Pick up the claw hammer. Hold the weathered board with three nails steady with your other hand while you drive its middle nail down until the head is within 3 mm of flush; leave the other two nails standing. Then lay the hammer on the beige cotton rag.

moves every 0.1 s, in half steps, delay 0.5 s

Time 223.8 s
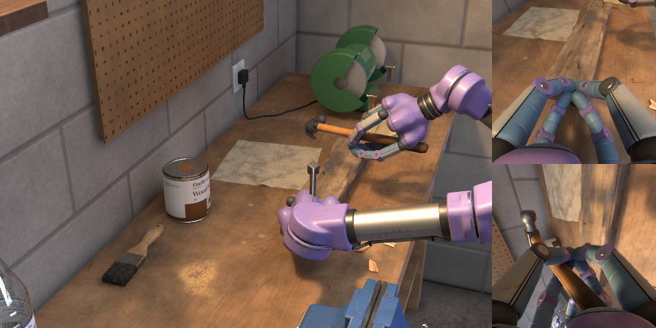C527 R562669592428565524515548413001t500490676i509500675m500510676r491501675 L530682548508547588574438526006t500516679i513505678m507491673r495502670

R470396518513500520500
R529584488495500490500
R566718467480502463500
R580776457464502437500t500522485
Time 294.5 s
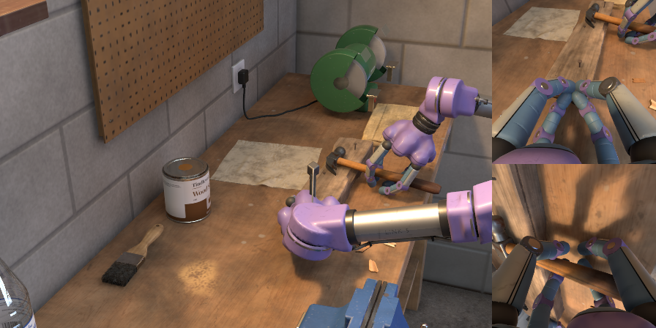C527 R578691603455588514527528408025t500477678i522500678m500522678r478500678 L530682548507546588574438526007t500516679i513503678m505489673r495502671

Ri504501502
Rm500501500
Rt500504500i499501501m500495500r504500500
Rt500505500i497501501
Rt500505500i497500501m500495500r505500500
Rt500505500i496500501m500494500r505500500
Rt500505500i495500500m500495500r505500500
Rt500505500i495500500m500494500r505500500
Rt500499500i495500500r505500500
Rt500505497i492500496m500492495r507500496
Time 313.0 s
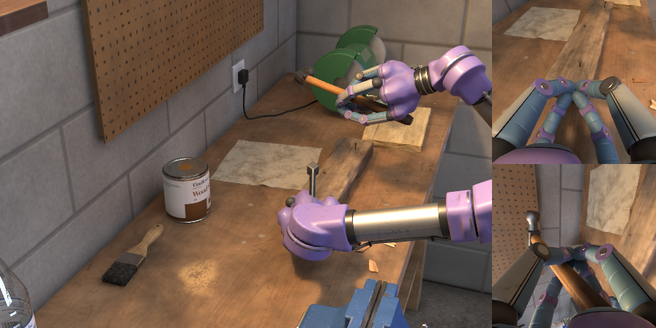C527 R554641599419544539504569428000t500490676i509500676m500509676r490501676 L530682548507546588574438526008t500517679i512503678m505489673r495503672

R414234545533500558500 Lr492496505
R430286538524500540500i471500478
R487454509507502511500
R546630478491502483500
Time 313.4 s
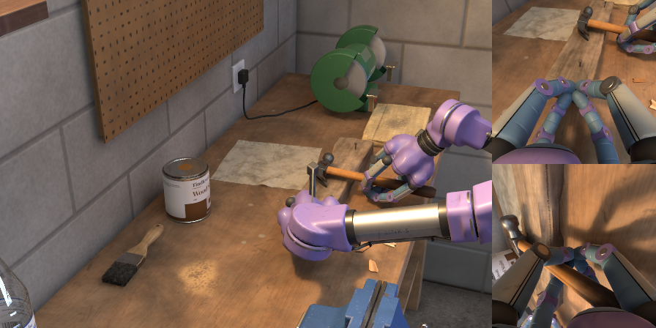C527 R570690591441576526525548416000t500490676i509500676m500509676r490501676 L530682548508546588574438526008t500517679i512503678m505490673r495503672

R581740457475500457500 Lm494495503
R592782450460500432500r529499478 Lt500496498r492497505
R557666471474500455500m500470477 Li497499499
R478428517513500520500t500519487
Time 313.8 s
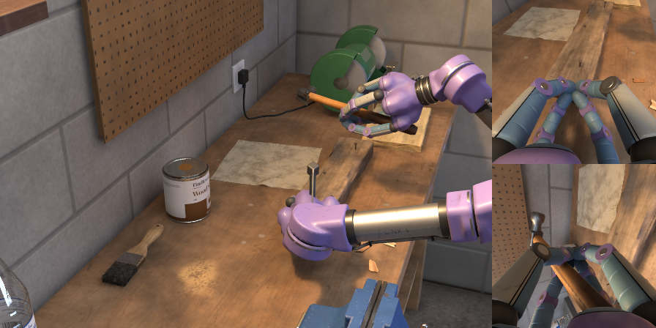C527 R555645598420547538506568427000t500490676i509500676m500509676r489502676 L530682548507546588574438526008t500517679i512503678m505489673r495503672

R423266542534500560500 L508512502
R412232545532500560500
R431286536523500542500
R487456509505500510500
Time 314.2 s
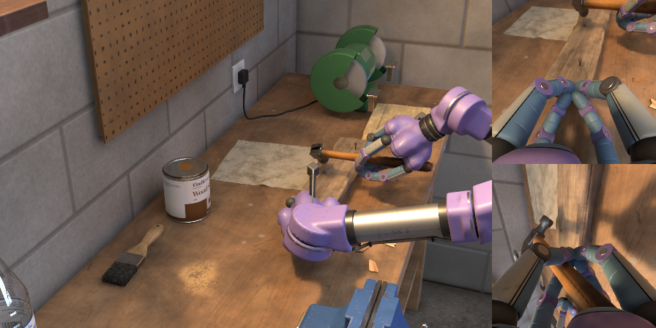C527 R567683591437572529522552418000t500490676i509500676m500509676r490501676 L530683548507546588574438526007t500516678i512503678m505489673r494501672

R546632478491500483500
R581742459476500455500r528500479
R592784450460500430500
R572678461471500452500
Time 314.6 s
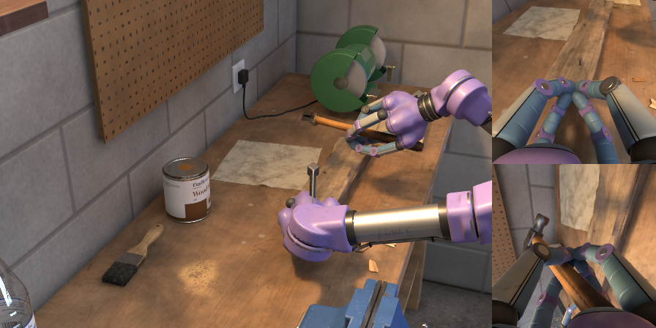C527 R557651597422550537508567426000t500490676i509500676m500509676r490501676 L530683548507546588574438526007t500516678i512503678m505489673r494501672

R527466485505500510500 Lm499501500
R493316502528500552500i472500479
R487340509526500545500r529498479
R494432507513500520500t500518487 Lm499502499
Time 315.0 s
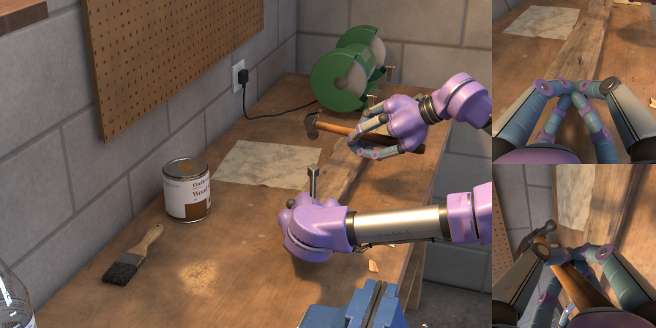C527 R562667595427560534514562423000t500490676i509500676m500509676r490501676 L530683547508547588574438527011t500515678i512502678m500484676r495501671

R499492504m500471478r528499479 Lr491499505
Lm499502499
Lr492499505
hold
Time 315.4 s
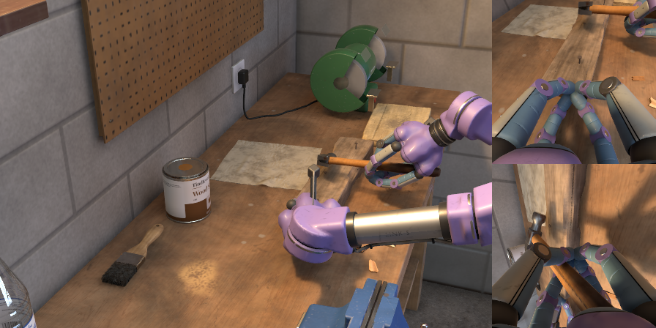C527 R570672590429563533516559421000t500490676i509500676m500509676r489501676 L531684547508547588574438526012t500515678i512502678m499484677r495500671

Lm500503499
hold
Lm499503499r493500505
Lt500497499
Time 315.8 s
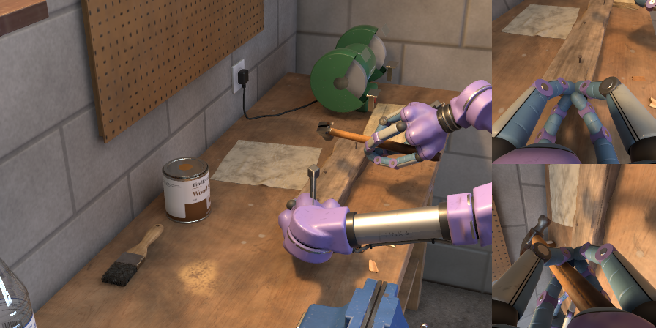C527 R569663591425555535512564424000t500490676i510500676m500509676r490501676 L531684548508547588573438526011t500515678i512502678m499484677r495500671

hold
R500496500 Lt500496498
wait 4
Lm499503499
hold
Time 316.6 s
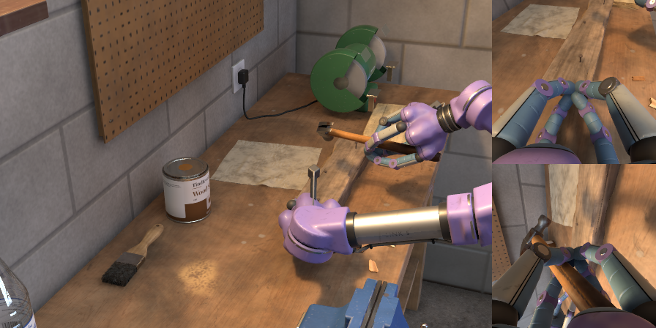C527 R569663591425556535512564424000t500490676i510500676m500509676r490501676 L531684548508547588573438527011t500515678i512502678m498485677r494501672

hold
hold
Lr493499504
hold
Lt500497498
hold
Lm500503498
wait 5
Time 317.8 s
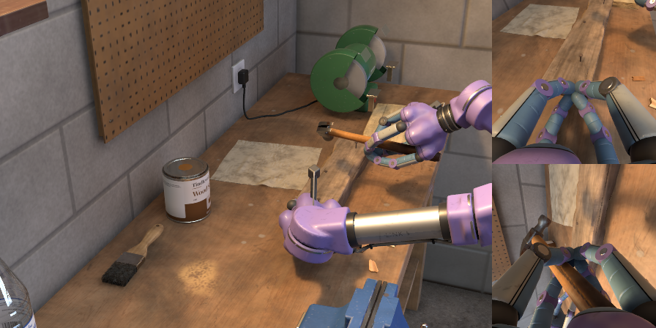C527 R569663591425556535512564424000t500490676i510500676m500509676r490501676 L531684548508547588573438526010t500515678i512502678m497485677r493501673

hold
Lt500496498
hold
Lm499504499
Lr494499504
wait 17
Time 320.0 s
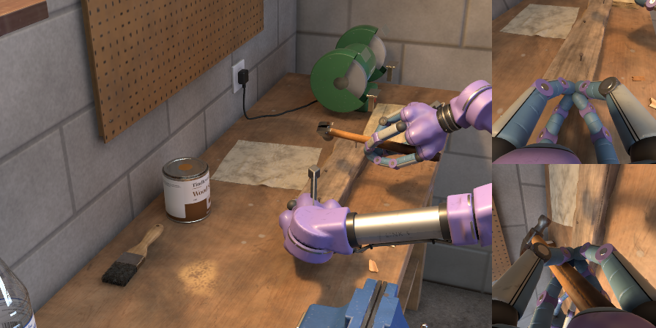C527 R569663591425556535512564424000t500490676i510500676m500509676r490501676 L531684548508547588573438526010t500514678i511502678m497485678r491500674

Lm500503498
hold
hold
Lm500503498
hold
hold
hold
hold
hold
Lr499499501
hold
Lm499503499
hold
Lr500499500
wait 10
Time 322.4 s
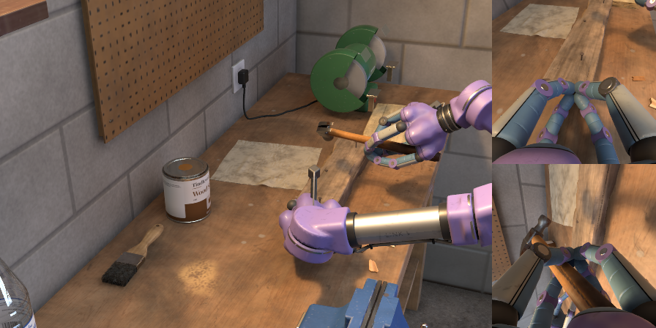C527 R569663591425556535512564424000t500490676i510500676m500509676r490501676 L531684548508547588573438527008t500513677i511501678m497486677r488500677

hold
hold
hold
hold
hold
Lr501498500
hold
hold
hold
hold
hold
hold
hold
hold
hold
hold
hold
hold
hold
hold
hold
hold
hold
hold
hold
hold
hold
hold
hold
hold
hold
hold
hold
hold
hold
hold
hold
hold
hold
hold
hold
hold
hold
hold
Lr501498500
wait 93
L500490500
L499478498
L500470500
L503470503
L508474515
L510482528500496500500
L512494537501494502500
L512502537501494502500
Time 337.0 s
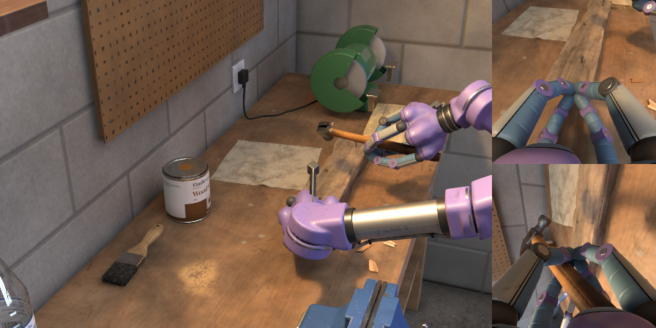C527 R569663591425556535512564424000t500490676i510500676m500509676r490501676 L531681548509547588573437526008t500513677i511501678m497486677r488500677

L512508531
L509512517
L505514506
hold
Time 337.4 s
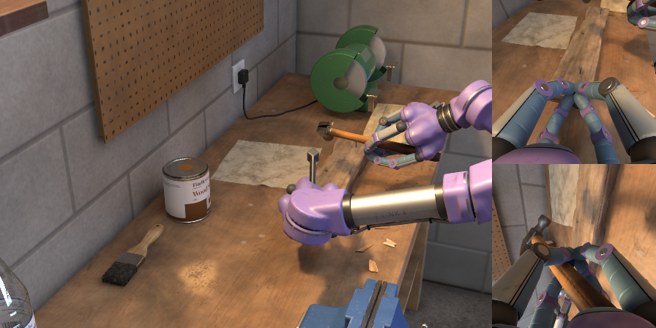C527 R569663591425556535512564424000t500490676i510500676m500509676r490501676 L532677552510546588573436525008t500513677i511501678m497486677r488500677

L504504501
hold
hold
L504504501502498501500
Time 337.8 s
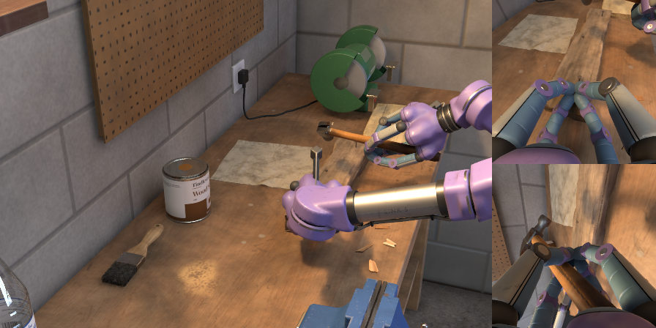C527 R569663591425556535512564424000t500490676i510500676m500509676r490501676 L533679558508546589573437526006t500513677i511501678m498487677r488500677

hold
Lm499500499
L506510500
L506514500m499499500
L506514502r500497500
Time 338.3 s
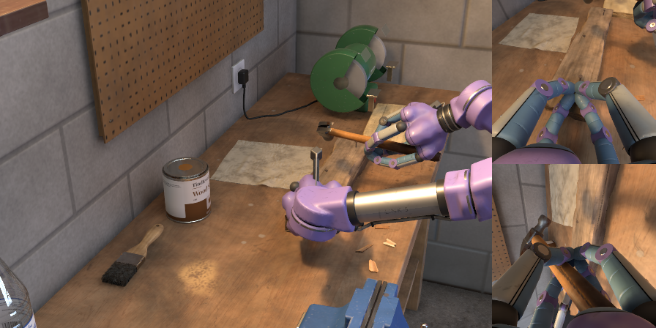C527 R569663591425555535512564424000t500490676i510500676m500509676r490501676 L533679558508546588573437526005t500513677i511501678m498489676r488501677

L506516502r499497500
hold
L506516502
hold
L506516502m497497501r498495500
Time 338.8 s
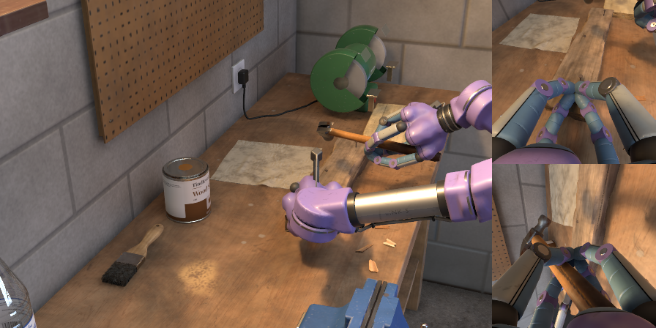C527 R569663591425555535512564424000t500490676i510500676m500509676r490501676 L533679558507545589573437526004t500514678i512502678m500490675r489502677

L506518502t500497498
hold
hold
Lt500497499r497494501
hold
hold
Lt500498498
hold
hold
hold
Lr496493501
hold
hold
Lt500498499
hold
hold
hold
hold
hold
Lm498496502
hold
Lt500499499
hold
hold
Lr495492502
hold
Li497499498
hold
hold
Li497499499
Lm498495502
hold
hold
hold
hold
Lt500499499
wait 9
Li497498498
hold
hold
Lm498495502
hold
Li497499499
hold
hold
hold
hold
hold
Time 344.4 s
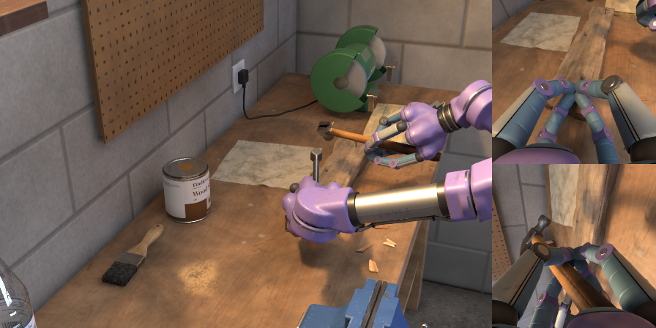C527 R569663591425555535512564424000t500490676i510500676m500509676r490501676 L533680558507546588573437527006t500516677i512502678m501491674r490503675

hold
hold
Lt500499499
hold
hold
hold
hold
hold
hold
hold
hold
hold
hold
Lt500499500
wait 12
Lm498496502
hold
hold
hold
hold
hold
hold
hold
hold
hold
hold
R501500504
R509506517499500502500
R518514530498500499500 Lt500500499
R522518538499500498500
R523518536499500498500
R521514535499500498500 Li497498498
R519514533499500498500 Lt500499500r495492502
R518514530499500498500
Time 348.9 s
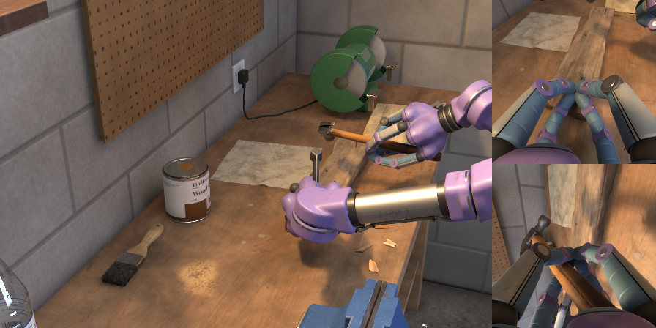C527 R570664592425556535512564424000t500490676i510500676m500509676r490501676 L532680558507546589573437527006t500516677i512502678m501491674r490503675

R517512528499500498500
R515510527
R513510525501500498500
R511508520
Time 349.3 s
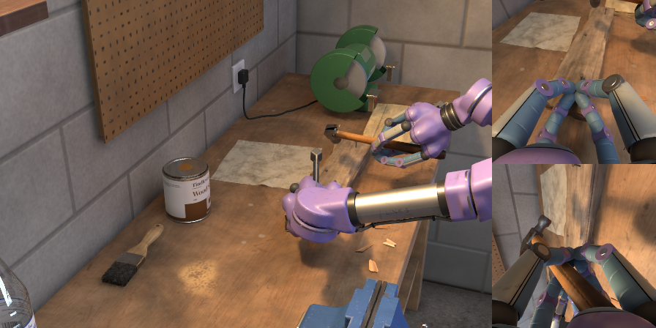C527 R575668601427559534514562423000t500490676i510500676m500509676r490501676 L532680558506546588573437527006t500517676i512502678m501491674r490504675

R507504512500500500500
R505502510
R504502507
R504502507
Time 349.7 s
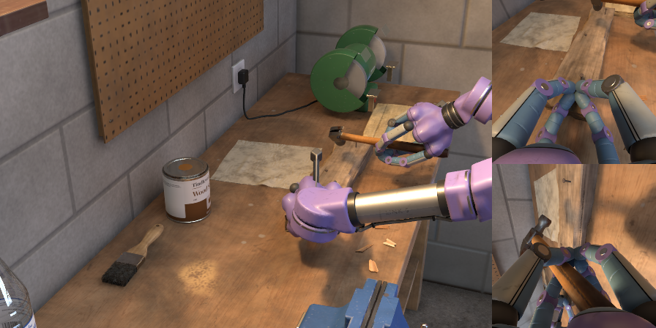C527 R579672607429562533515560422000t500490676i510500676m500509676r490501676 L532680558506546588573437527006t500517677i512502678m501491674r490504675

R504502507500500500500
R503502509
R503502509
R504502507 Li497499499
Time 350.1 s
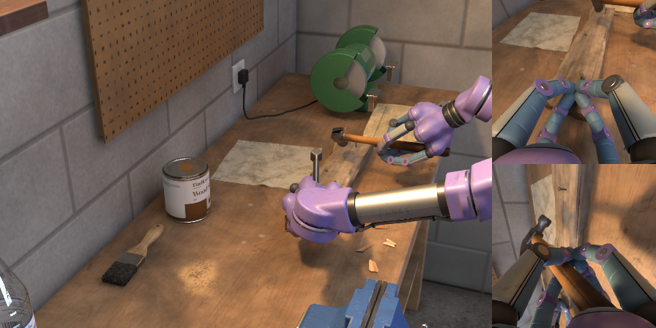C527 R581673609430563533516559421000t500490676i510500676m500509676r490501676 L532680558506546588573437527006t500517677i512502678m501491674r490504675

R504500507
R505500512 Lm498495502
R503500511
R502504507500500500500
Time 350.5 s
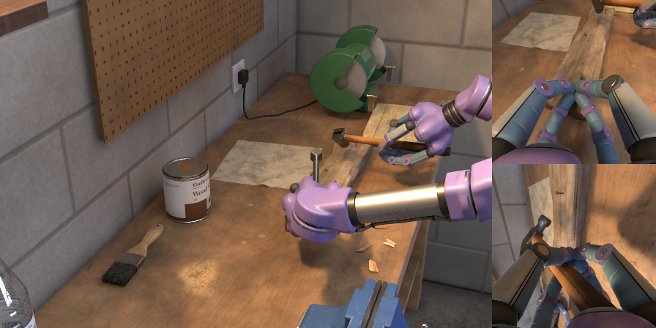C527 R582674611431564533517559421000t500490676i510500676m500509676r490501676 L532680558506546588573437527006t500517677i512502678m501491674r490504675

R504506501498500499500
R502510499497500497500
R500516500495500496500 Lr495492502
R498514499491500495500
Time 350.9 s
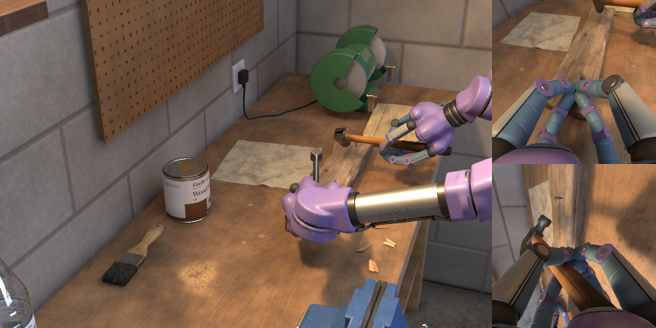C527 R583675613431564533517559421000t500490676i510500676m500509676r490501676 L532680558506546588573437527006t500517677i512503678m501491673r490504675

R494510492490500493500
R492508485488500490500t500519487
R492516483486502490500i471500478m500470477
R492528483483504487500 Lm498496502
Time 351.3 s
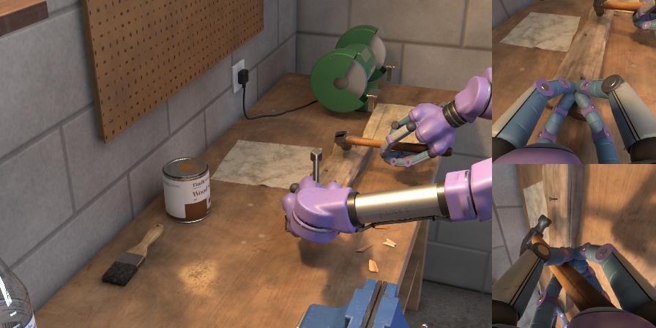C527 R583676613432566531518557420000t500490676i510500676m500509676r490501676 L532680558507546588573437527006t500517677i512503678m501491673r490504675

R493538481482502484500
R493542481484502483500
R495534488490502485500
R495518494494500492500
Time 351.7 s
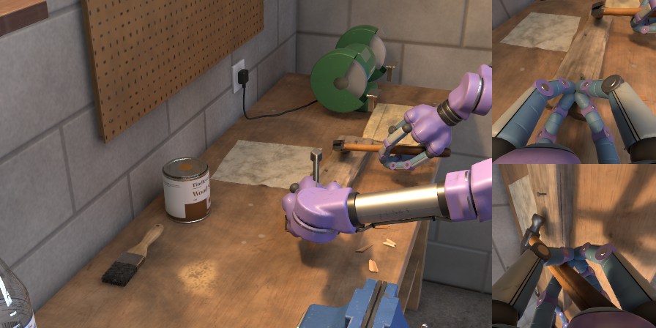C527 R583679611437574525522548415000t500490676i510500676m500509676r490501676 L532680558506546589573437527007t500517677i512503678m501491673r490503675

hold
hold
hold
R500500500 Lr495492502
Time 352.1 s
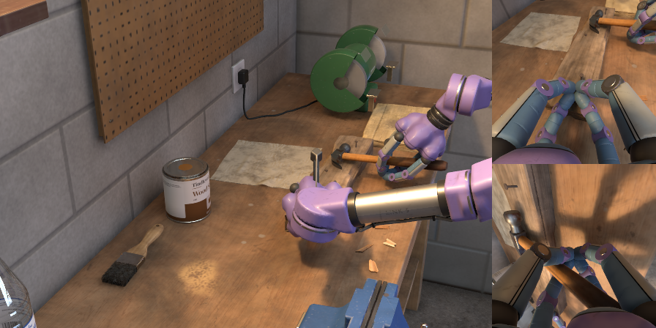C527 R582687608447583517526535410000t500490676i509500676m500509676r490500676 L532680558506546588573437527007t500517677i512503678m501491673r490503675

hold
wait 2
R498500499501500498500
hold
hold
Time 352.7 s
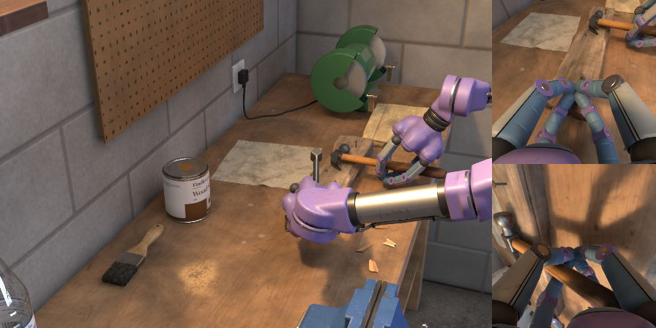C527 R582689607449584516526533409000t500490676i509500676m500509676r490500676 L532680558506546589573437527007t500517677i512503678m501491673r490504675

hold
hold
Li496498498
hold
hold
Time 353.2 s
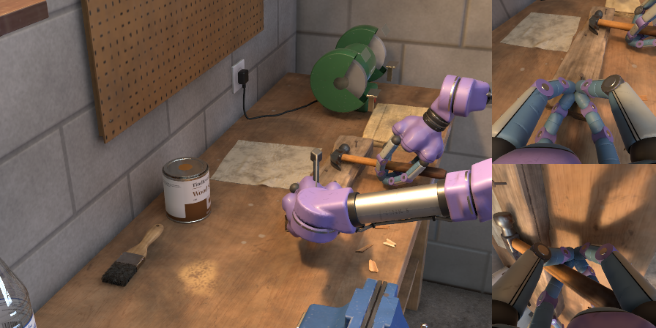C527 R582689607449585516527533409000t500490676i509500676m500509676r490500676 L532680558506546589573437527007t500517677i512503678m501491673r490504675

Ri472500479
Rm500471478
hold
hold
hold
Li497499498
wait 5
R499496502504500507500
R499492504508500515500
R499490504509498517500
R498488501511498520500
R499488502511500520500
R499488502509500517500
R496478499507500512500
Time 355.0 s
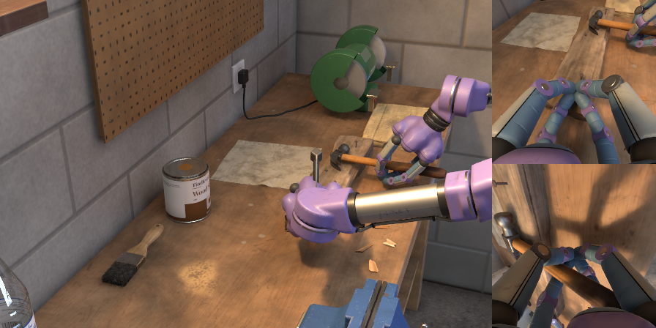C527 R582688607448583517526535410000t500490676i510500676m500509676r490500676 L532680558506546589573437527006t500517677i512503678m501491673r490504675

R493464494502500507500
R491456487500500506500 L506518502
R490456485502500507500
R487460480503500509500
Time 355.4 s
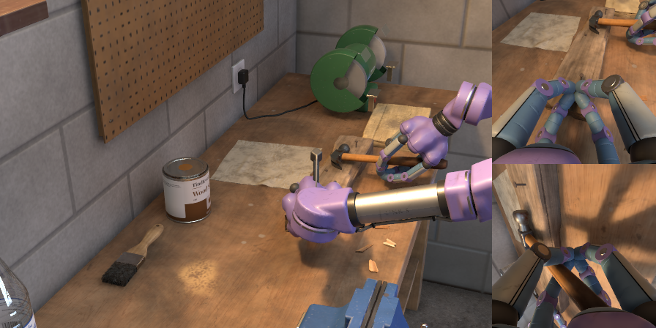C527 R581686608437574523521544413000t500490676i510500676m500509676r490501676 L532680558506546589573437527007t500517677i512502678m501491673r490503675

R485462475507500512500
R483466472507500512500 L508518500
R483468472509500513500
R483470472508500515500
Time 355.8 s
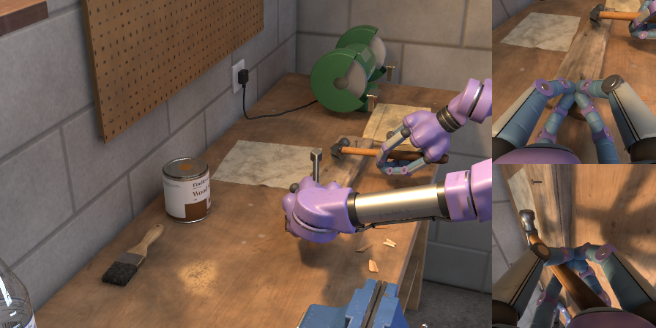C527 R580679607433570524518547414000t500490676i510500676m500509676r490501676 L532680558506546588573437527006t500517677i512503678m501491673r490504675

R484470470508502515500
R483470472508502515500
R483470472508500515500
R487476480507500512500
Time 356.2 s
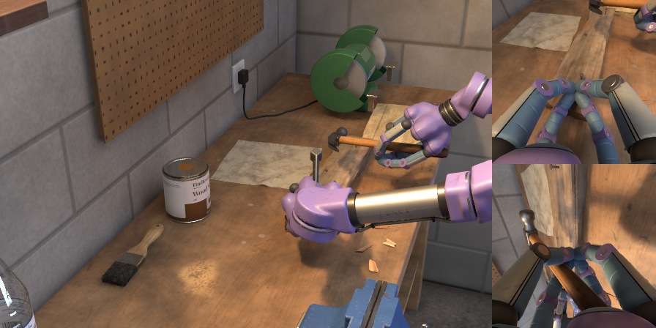C527 R577671602429566525516550415000t500490676i510500676m500509676r490501676 L532680558506546588573437528006t500517677i512503678m501491673r490504675

Lm497495502
R498496499503500505500
hold
hold
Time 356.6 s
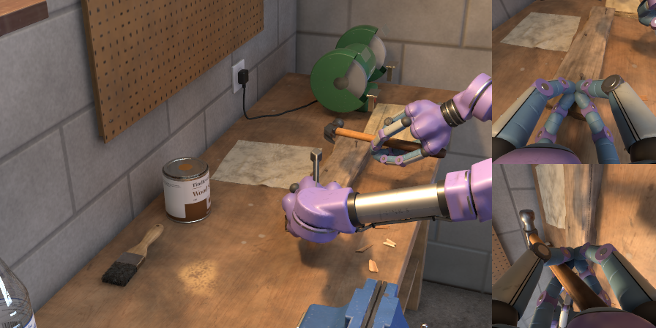C527 R573665596424559529511555417000t500490676i510500676m500509676r490501676 L532680558506546589573437527006t500517677i512503678m501491673r491504674

hold
hold
R500498500
hold
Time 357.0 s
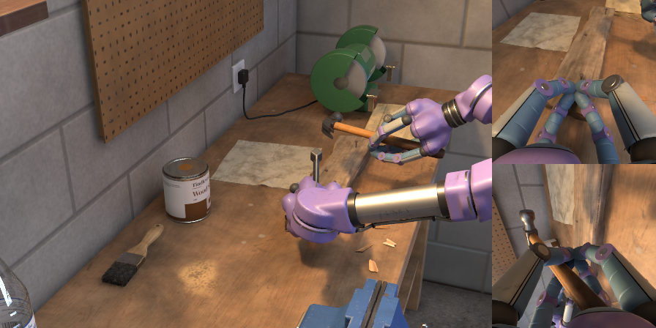C527 R571662593422555530509557419000t500490676i510500676m500509676r490501676 L532680558506546589573437527007t500517677i512503678m501491673r491504674

hold
hold
hold
hold
hold
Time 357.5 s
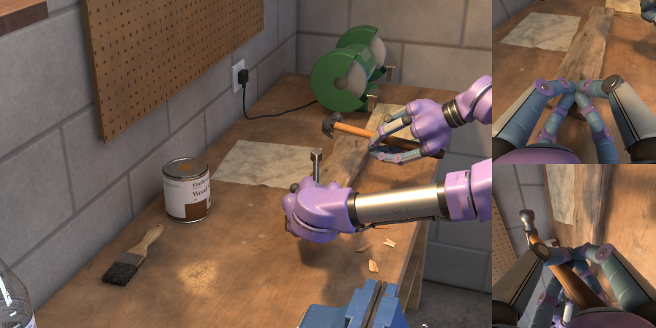C527 R571662593422555530509557419000t500490676i510500676m500509676r490501676 L532680558506546589573437527007t500517677i512503678m501491673r491504674

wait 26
R483442509507500511500
R464384516511500520500
R456354520514500523500
R466386517511500518500
R495524503499500496500
R526676489483500472500
R541752483471500450500
R539758482464500433500
